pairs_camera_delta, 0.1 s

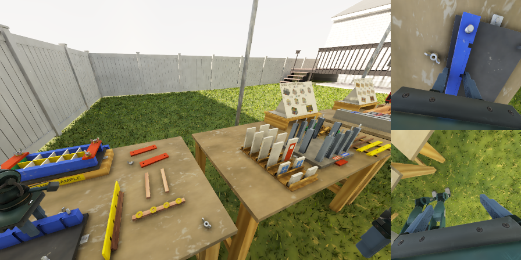R 403 245 254, 0 89 45, 99 8 -15, 110. L -536 325 444, 0 90 44, 36 41 -84, 36. Base. Head 9 26. Camera 549, 0 -90 -44

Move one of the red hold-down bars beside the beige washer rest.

R: position x=+0 y=+0 z=+0 | L: position x=+0 y=-21 z=-10 | base forward=+0 left=+0 turn_left=+0.0
